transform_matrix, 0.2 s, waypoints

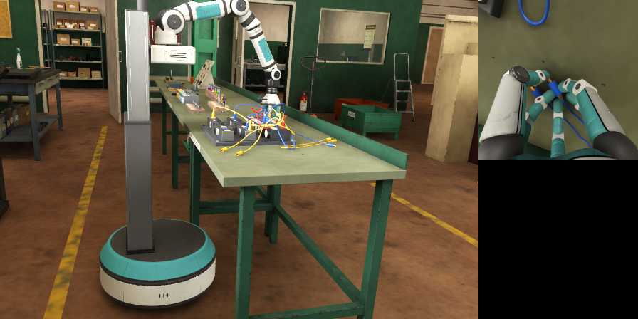R 619 96 876, -3 -7 -100, 37 92 -8, 40, tips 0 -37 147, 13 -3 147, 13 19 147, -14 19 146, -13 -3 147. Base. Camera -137 -2013 1259, 26 93 -26, 97 -26 4
matrix: -0.927 0.374 -0.026 0.619 0.375 0.924 -0.074 0.096 -0.004 -0.078 -0.997 0.876; gripper: 0.040; thumb: 0.000 -0.037 0.147; index: 0.013 -0.003 0.147; middle: 0.013 0.019 0.147; ring: -0.014 0.019 0.146; little: -0.013 -0.003 0.147
base: 0.000 0.000 0.000

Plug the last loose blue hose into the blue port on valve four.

matrix: -0.927 0.376 -0.001 0.619 0.376 0.927 -0.005 0.096 -0.001 -0.005 -1.000 0.906; gripper: 0.042; thumb: 0.000 -0.036 0.147; index: 0.009 -0.002 0.145; middle: 0.016 0.021 0.147; ring: -0.014 0.020 0.147; little: -0.009 -0.003 0.145
